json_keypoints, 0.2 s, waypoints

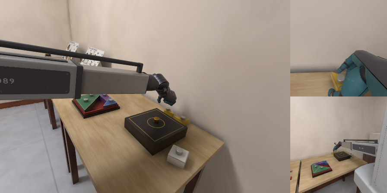R 873 202 102, 10 55 -83, 98 -18 0, 24, tips 15 18 121, 15 77 123, 7 36 87, -8 31 78, -18 32 70. Base. Camera 376 -388 448, 48 78 -40, 87 -48 11
{"arm": {"points": [860.9, 136.2, 201.3, 851.4, 206.0, 101.7, 894.2, 198.1, 101.6], "thumb": [14.6, 17.9, 121.5], "index": [15.0, 77.2, 122.5], "middle": [6.6, 35.8, 87.0], "ring": [-8.3, 31.3, 77.8], "little": [-18.3, 32.3, 69.9]}, "base": [0.0, 0.0, 0.000]}

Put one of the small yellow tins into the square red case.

{"arm": {"points": [882.8, 113.1, 194.5, 877.3, 182.4, 94.4, 919.4, 171.9, 94.2], "thumb": [14.5, 18.0, 121.5], "index": [14.9, 77.1, 122.5], "middle": [6.5, 35.5, 86.5], "ring": [-8.3, 31.2, 77.5], "little": [-18.0, 32.6, 70.4]}, "base": [0.2, 0.0, 0.000]}
